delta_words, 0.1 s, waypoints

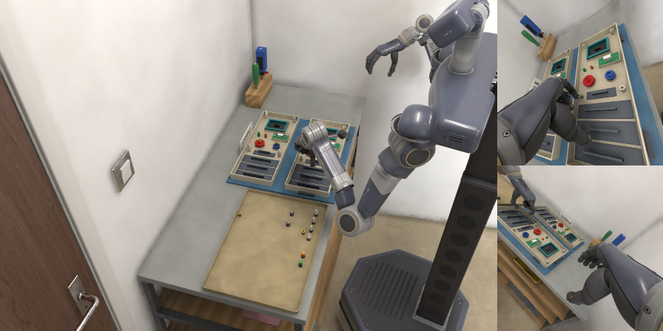R 475 997 1657, -21 97 -14, -98 -21 0, 66, tips 14 6 125, 21 87 126, 4 87 125, -12 88 122, -28 89 109. L 168 1148 1321, 0 100 1, 11 1 -99, 34, tips 16 -13 112, 15 -81 114, 6 -43 75, -10 -40 67, -22 -39 59. Base. Camera 1228, -3 66 75, 100 5 0

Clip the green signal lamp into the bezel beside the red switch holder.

R right 0 open 1t500500500i500500500m500500500r500501500l501501500 L left 5 near 30 tipnear 1 ccw 3 close 8t500493495i501506494m500500500r500500499l501500500 B500499500
